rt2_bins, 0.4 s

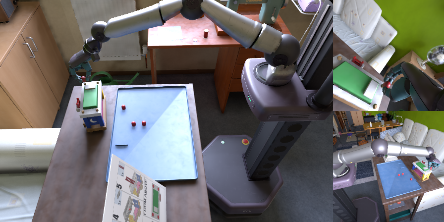R 825 -90 165, 4 1 -100, 99 14 4, 12, tips 16 32 124, 24 58 125, 6 60 125, -10 41 60, -21 40 55. Base. Camera 478 681 872, -1 -63 -77, -100 2 -1

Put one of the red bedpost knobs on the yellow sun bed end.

0 128 128 127 128 128 128 230 128 127 129 128 129 129 128 129 129 128 128 130 128 128 130 128 128 128
